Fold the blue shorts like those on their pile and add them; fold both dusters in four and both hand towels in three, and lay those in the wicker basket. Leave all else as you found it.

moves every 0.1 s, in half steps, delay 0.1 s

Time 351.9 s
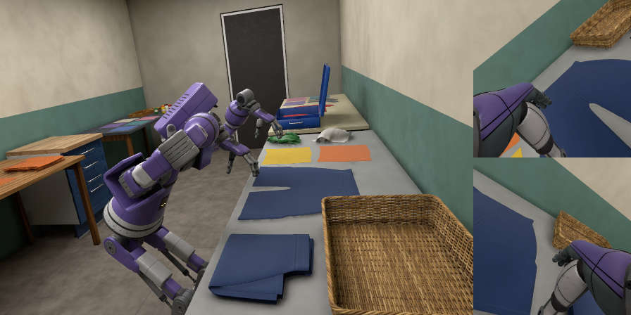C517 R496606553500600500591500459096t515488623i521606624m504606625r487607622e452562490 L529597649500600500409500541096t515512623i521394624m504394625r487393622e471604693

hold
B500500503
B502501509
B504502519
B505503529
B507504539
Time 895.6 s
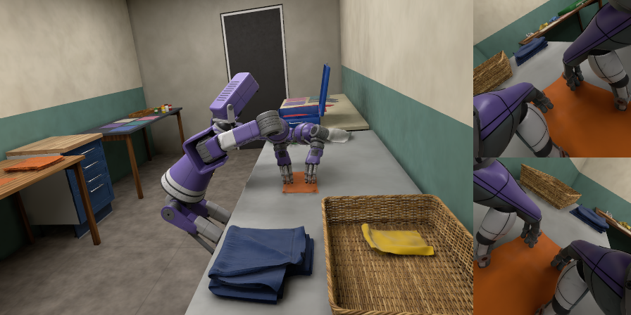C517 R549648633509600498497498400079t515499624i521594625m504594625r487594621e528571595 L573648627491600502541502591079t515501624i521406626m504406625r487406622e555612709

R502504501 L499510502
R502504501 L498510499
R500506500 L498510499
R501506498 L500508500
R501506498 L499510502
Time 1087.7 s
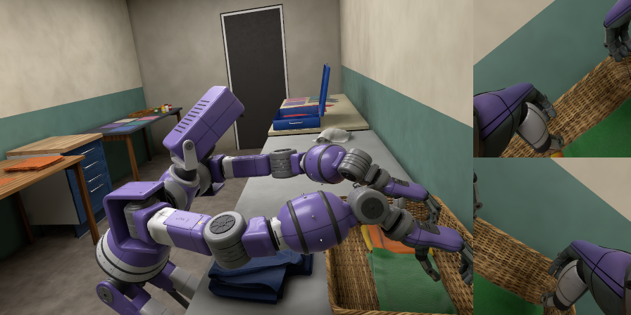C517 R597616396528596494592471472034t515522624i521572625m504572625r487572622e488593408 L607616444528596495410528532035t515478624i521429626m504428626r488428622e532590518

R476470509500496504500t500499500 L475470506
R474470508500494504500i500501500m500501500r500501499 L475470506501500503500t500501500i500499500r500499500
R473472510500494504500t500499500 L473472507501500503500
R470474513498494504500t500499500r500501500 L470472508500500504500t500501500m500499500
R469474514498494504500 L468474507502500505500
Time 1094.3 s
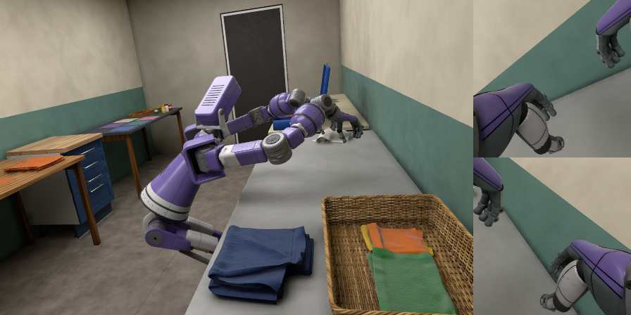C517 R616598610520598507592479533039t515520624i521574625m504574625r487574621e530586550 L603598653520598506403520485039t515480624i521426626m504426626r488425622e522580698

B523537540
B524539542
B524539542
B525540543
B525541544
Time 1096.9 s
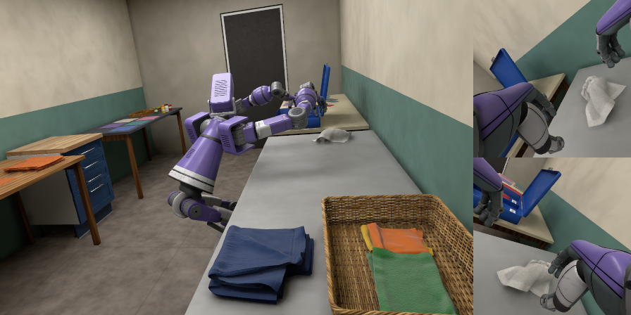C517 R619598773515598515566479572039t515520624i521574625m504574625r487574621e572586684 L587598805514598515422520441039t515480624i521426626m504426626r488425622e494580810

B521507502
B536511504
B547515506
B554517507
B557518507
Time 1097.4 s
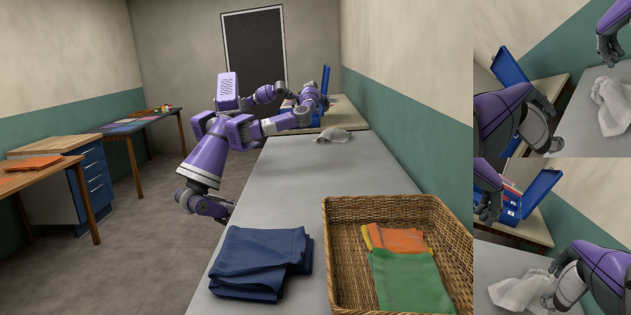C517 R628598789515598515565479573039t515520624i521574625m504574625r487574621e580586696 L596598821514598515423520440039t515480624i521426626m504426626r488425622e501580821

B553517506
B546515505
B534511504
B520506503
hold
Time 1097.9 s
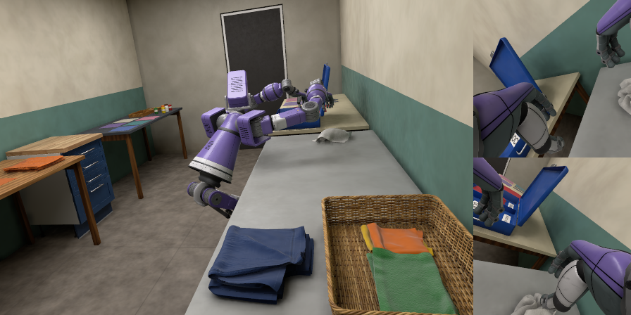C517 R641598814514598515563479575039t515520624i521574625m504574625r487574621e596586721 L609598845514598515424520438039t515480624i521426626m504426626r488425622e514580844

hold
hold
hold
hold
hold
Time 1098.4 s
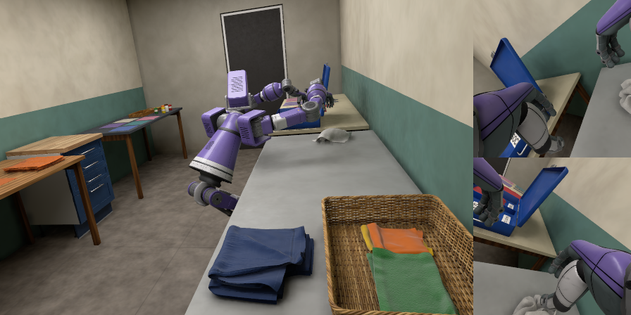C517 R641598813514598516563479575039t515520624i521574625m504574625r487574621e597586722 L608598844514598515424520438039t515480624i521426626m504426626r488425622e515580845

hold
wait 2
R503500497 L502500495500502500500
R507502490t500499500i500501500m500501500r500501500 L506502487t500501500i500499500r500499500
R514504480499502502500 L512504475499506502500
R519508473497502503500 L519508463498510504500m500499500
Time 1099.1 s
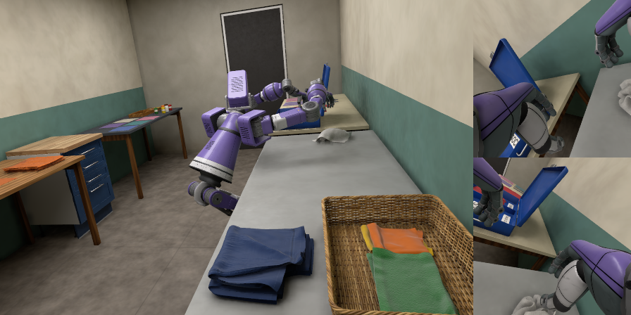C517 R642598813514598516563479575039t515520624i521574625m504574625r487575621e597586722 L609598843514598515423520439040t515480624i521426626m504426626r488425622e515580845

R527512466497504503500 L524512452497512503500
R530516459497504503500t500499500i500501500m500501500r500501500 L528516444497514503500t500501500i500499500r500499500
R532518455496504505500 L529518441498516504500
R531520457496504505500t501498500i500501500r500501500 L529520441498516505500t500502500m500499500r500499500
R529522461497504503500 L525524445496516505500
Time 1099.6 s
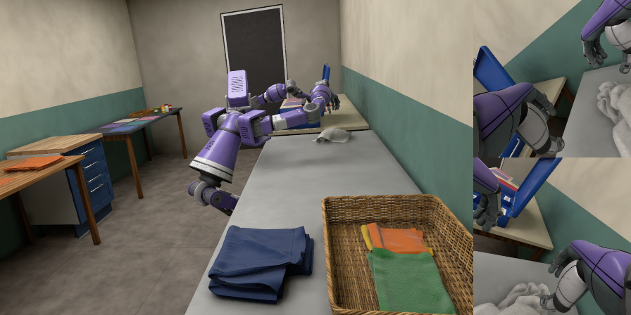C517 R648602803512599512566483573042t514519624i521576625m504576625r487576621e597588717 L615601831512599511416517448042t515481624i522425626m504425626r487424622e521582838

R527526464497504503500i500501500m500501500r500501500 L523528449496516505500i499499500r500499500
R524528467496506505500t500499500 L523528455497516503500e514498478
R523530469496506505500i500501500m500501500r500501500 L522530457497516503500t500501500i500498500m500499500r500499500e511490481
R521530472496504505500 L518530464497516503500i500499500e507490485
R517534477496504505500t500499500i500501500m500501500r500501500 L516534470496516505500i500499500m500499500r500499500e506500487
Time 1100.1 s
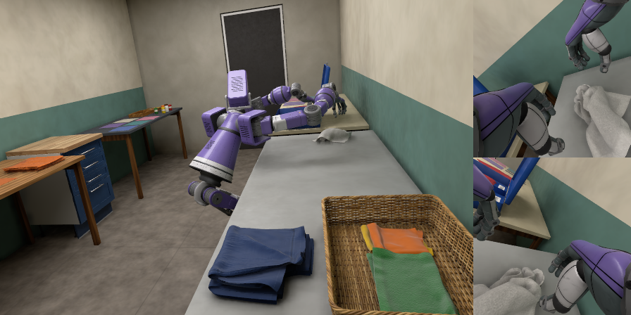C517 R655608794509599508570488571045t515517624i521577625m504577625r487577621e598590713 L622608817510599507409512460044t515483624i521424626m504424626r487423622e526582831

R515532482497504503500 L514530474496516505500e506500487
R511538485497504503500t500499500i500501500m500501500r500501500 L510536478498516505500t500501500i500499500m500499500r500499500e507508490
R509538489496504505500t500499500r500501500 L508536486498516504500r500499500e503510497
R505538494496504505500 L506538492497516503500
R501540498497504503500 L502542496497510503500
